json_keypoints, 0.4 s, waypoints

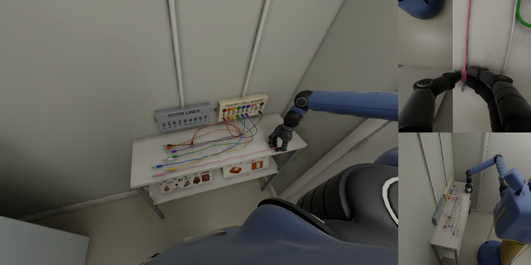R 465 -704 22, -1 0 -100, 99 -15 -1, 9, tips 0 -18 176, 15 14 177, -15 14 178. Base. Head -22 48. Camera 126 -39 792, 62 -25 -74, -37 -93 0
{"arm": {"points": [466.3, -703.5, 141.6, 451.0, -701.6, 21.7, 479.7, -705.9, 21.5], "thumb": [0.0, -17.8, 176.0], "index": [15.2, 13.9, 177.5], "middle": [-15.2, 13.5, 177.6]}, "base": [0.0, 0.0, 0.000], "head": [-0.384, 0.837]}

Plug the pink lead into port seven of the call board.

{"arm": {"points": [463.1, -704.5, 154.3, 452.4, -702.7, 34.3, 472.2, -705.5, 34.2], "thumb": [0.0, 1.6, 167.3], "index": [15.2, 0.2, 171.8], "middle": [-15.2, -0.1, 171.9]}, "base": [0.2, -0.1, 0.000]}
